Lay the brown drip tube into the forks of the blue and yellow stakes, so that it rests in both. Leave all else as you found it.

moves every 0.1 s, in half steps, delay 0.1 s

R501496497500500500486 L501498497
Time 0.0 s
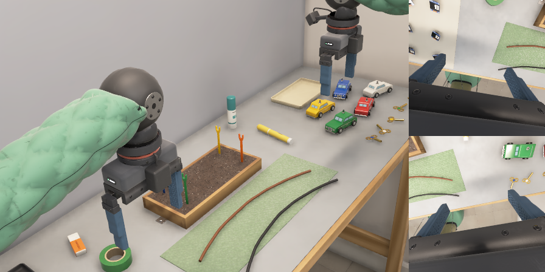C529 R571617508500600500565500576110e683568447 L471621398500600500565500576110e407585290

R493500490500506500500
R481504481500514500473
R461510466500526500500
R440518453500540500486
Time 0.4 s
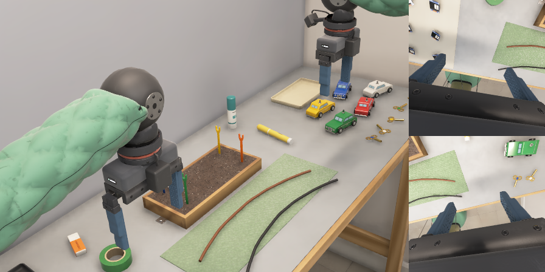C529 R568618505500600500570500571083e682566447 L471622398500600500565500576110e407585291

R424526439500552500500
R413534431500560500486
R409538429500564500500
R406544428501566502487 L501496497
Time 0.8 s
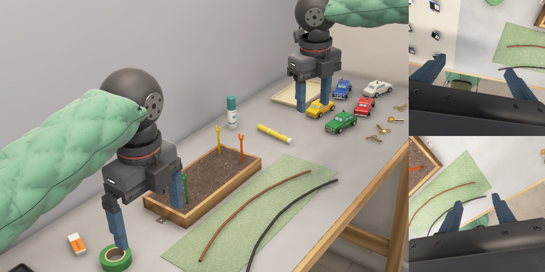C529 R552625493501600500592499539055e671554447 L471622398500600500565500576110e407585291

R409546429501566502500
R408552427501566502494
R411556432501564502500
R414560435499564503500e384474517
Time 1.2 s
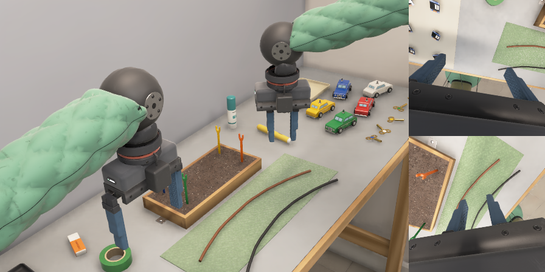C529 R533636478501600501600499492036e651540447 L471621398500600500565500576110e407585291

R424566439499564503500e399506532
R436570449501558502500e421540548
R448570460501552502500e437558555
R463564470499544503500e442544541
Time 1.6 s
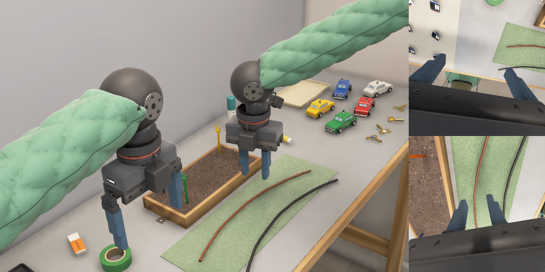C529 R517651466501600500586499450036e632538451 L471622398500600500565500576110e408584291

R479550482499532503500e452526524
R490536490500522500500e469526522
R497518495500512500500e483526519
hold
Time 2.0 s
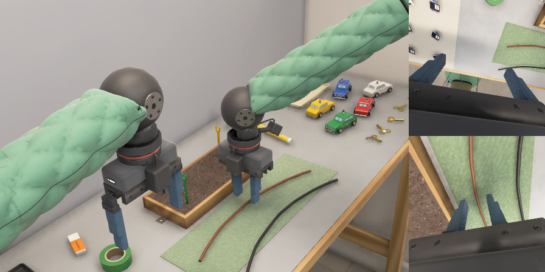C529 R513661463501600500574499432036e624544456 L471621398500600500565500576110e408584291

hold
hold
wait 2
R501496497
R503494496
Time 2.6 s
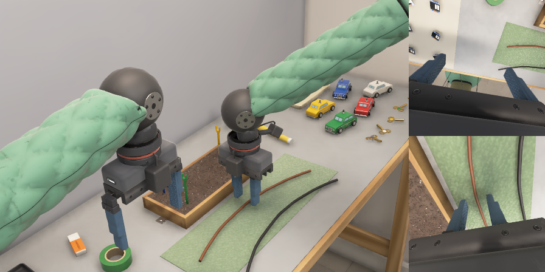C529 R513662463500600500573499432036e624545457 L471621398500600500565500576110e408584291

hold
R501494497
hold
hold
hold
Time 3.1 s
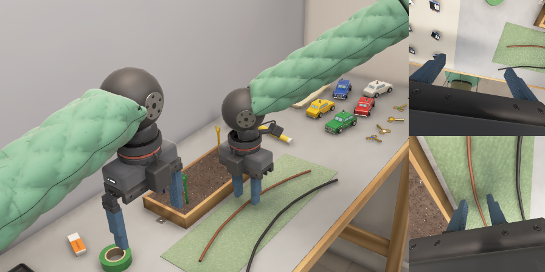C529 R513661463500600500573499432036e625545457 L471621398500600500565500576110e408584291

R498502496
R498506496
R499508498500498500500
R499508498
R499508498
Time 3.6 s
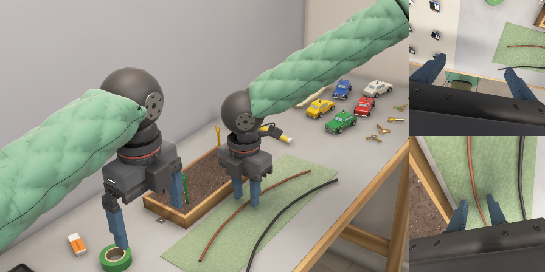C529 R513663463501600499573499432036e624546457 L471621398500600500565500576110e408584291

R501508497
R501508497
R501508497
R501496497500500500464
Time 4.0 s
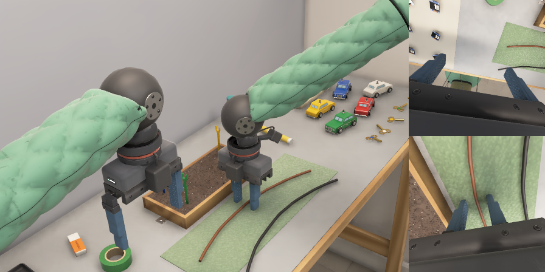C529 R513665463500600499574499432036e623546458 L471621398500600500565500576110e408584291

hold
hold
hold
hold
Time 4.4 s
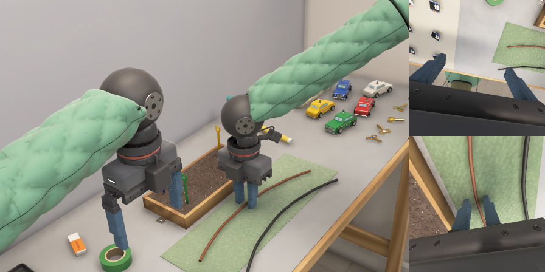C529 R513665463500600499574499432013e623546458 L471622398500600500565500576110e408585291

hold
R499478498
R499456498
R495426503
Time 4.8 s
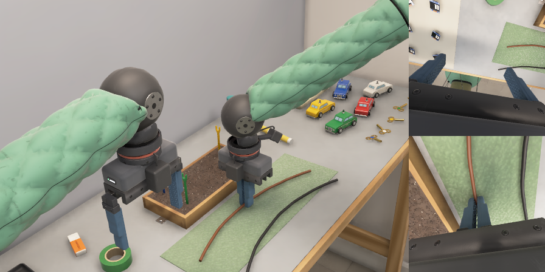C529 R513664463500600499574499432005e623546457 L471621398500600500565500576110e408584291

R489404506500498500500
R479392516
R469392526500498500500
R451404540e465504507
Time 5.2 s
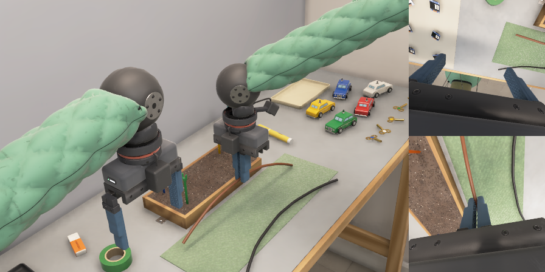C529 R511646465500600499574499433005e627541454 L471621398500600500565500576110e408584291

R439422551502498499500e449524523
R431450561e428530528
R425474563500498500500e420542532
R428496560e417546532
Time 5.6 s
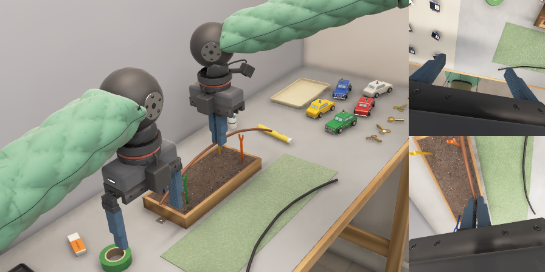C529 R498630476501600499575499434005e620542456 L471622398500600500565500576110e408584291

R440510553e421536522
R458514536
R473512522
R489506508
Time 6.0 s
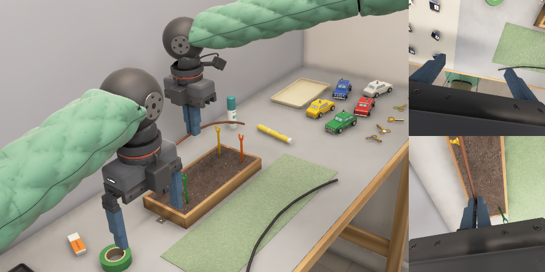C529 R485631487501600499575498434005e607548459 L471622398500600500565500576110e408584291

hold
hold
hold
hold
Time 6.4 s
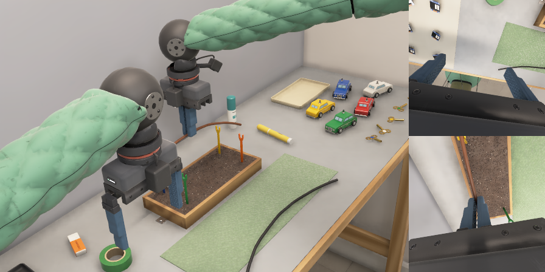C529 R484632488501600499576499434005e605549460 L471621398500600500565500576110e408584291

R499496498
R499498498
R501502497500498500500
R501510497
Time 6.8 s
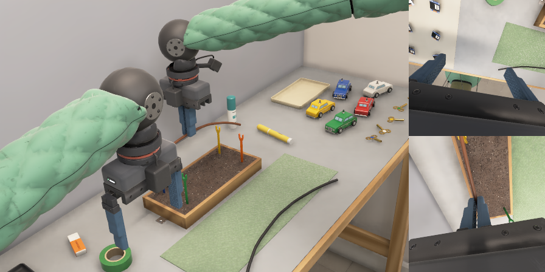C529 R484632488501600499575499434005e604549460 L471621398500600500565500576110e408584291

R501516497
R500520496
R500520496
R501516497
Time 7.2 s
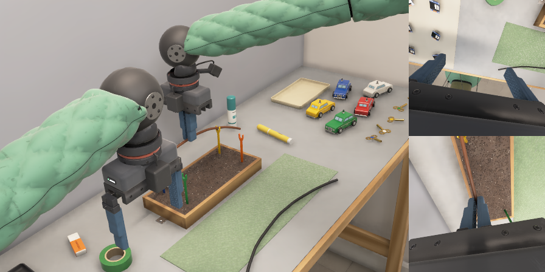C529 R484636488501600499576499435005e604550460 L471621398500600500565500576110e408584291

hold
R501500497
hold
hold
R501496497500500500532
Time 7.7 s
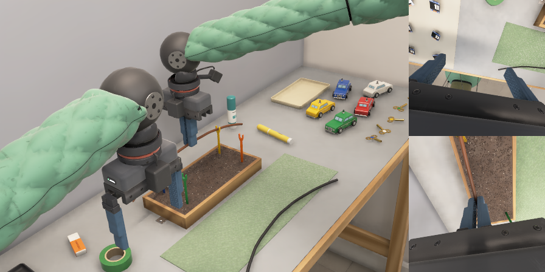C529 R484639488501600499576499435005e604551461 L471621398500600500565500576110e408584291

hold
hold
hold
R500490496
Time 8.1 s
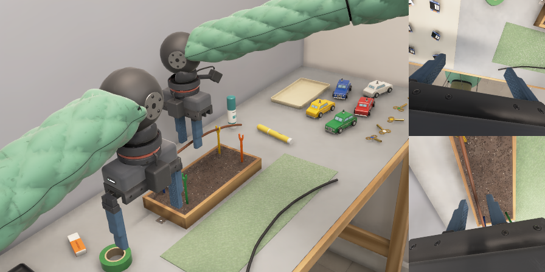C529 R484639488501600499576499435037e604551461 L471621398500600500565500576110e408584291

R494468489
R487440484
R480408477
R478390471e477488492
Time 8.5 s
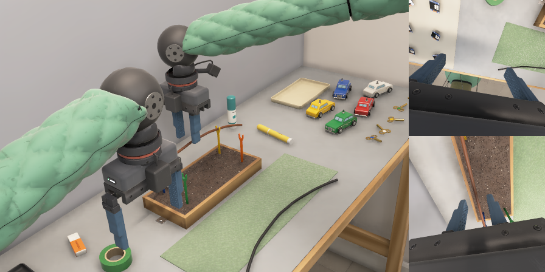C529 R482633487500600499576499435037e603548459 L471622398500600500565500576110e408584291

R478396473e480504502
R486422483e478504501
R493456490e477502499
R496482493
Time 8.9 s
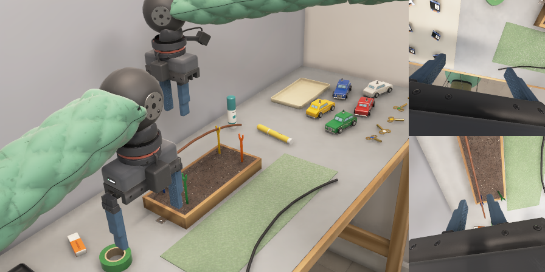C529 R478613482500600499576499435037e602545457 L471621398500600500565500576110e408584291

R500496496
hold
hold
hold
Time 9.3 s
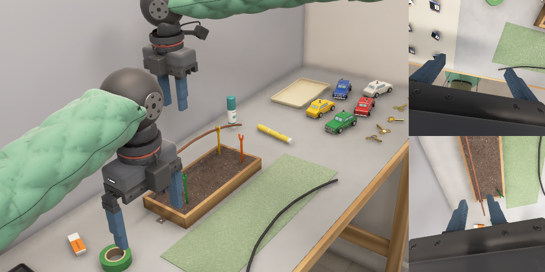C529 R478611482501600499576499435037e602545457 L471622398500600500565500576110e408584291

hold
hold
hold
hold
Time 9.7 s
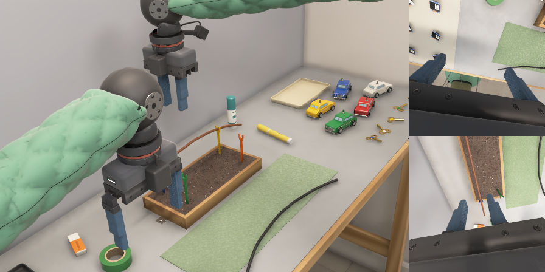C529 R478611482501600499576499435037e602545457 L471621398500600500565500576110e408584291

hold
hold
hold
hold
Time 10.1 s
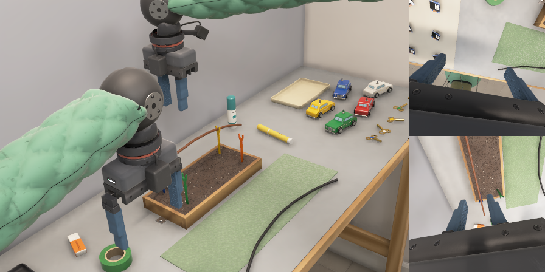C529 R478611482501600499576499435037e602545457 L471621398500600500565500576110e408584291

done
